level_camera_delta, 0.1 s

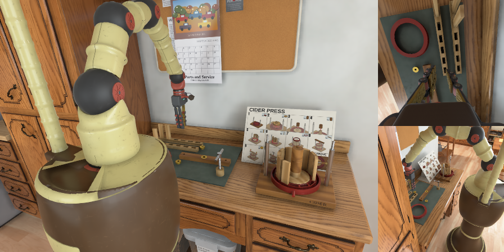R -85 514 1243, 0 100 -2, 51 2 86, 28. Base. Camera 699, -4 39 92, 100 9 0

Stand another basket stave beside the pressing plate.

R465504545500496501500 B500500500
